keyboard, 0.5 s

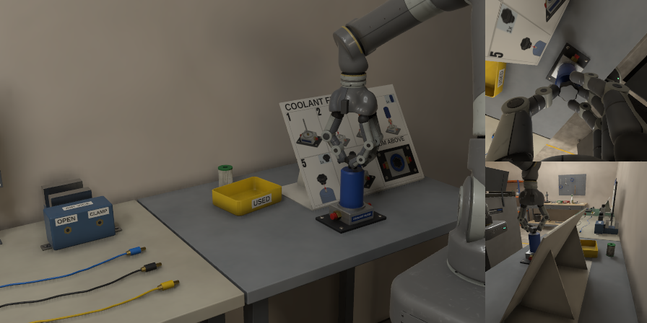R 254 438 1341, 1 100 0, 87 -1 -49, 33, tips 0 -25 174, 30 15 174, 0 31 179, -30 15 174. Camera 607, -1 31 95, 100 3 0

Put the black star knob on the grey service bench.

> q27 x14 thumb 0 -12 6 index 0 5 2 middle 0 7 2 ring 0 6 2
